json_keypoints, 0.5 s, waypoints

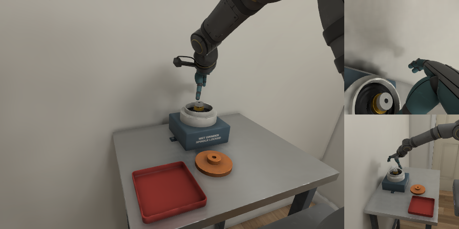R 597 -51 167, 5 -3 -100, 84 -55 5, 81, tips 13 -31 90, 18 109 91, 3 109 92. Base. Camera 25 270 374, 85 -33 -41, -35 -94 2
{"arm": {"points": [592.0, -47.6, 287.2, 555.4, -23.4, 164.7, 639.5, -78.3, 170.0], "thumb": [13.2, -30.6, 90.5], "index": [17.8, 108.9, 90.7], "middle": [3.2, 109.3, 91.8]}, "base": [0.0, 0.0, 0.000]}

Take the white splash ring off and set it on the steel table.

{"arm": {"points": [591.7, -44.8, 254.6, 553.1, -21.9, 132.4, 639.5, -73.1, 137.0], "thumb": [13.2, -30.8, 90.3], "index": [17.9, 108.9, 90.7], "middle": [3.3, 110.1, 92.2]}, "base": [0.7, -0.8, 0.000]}
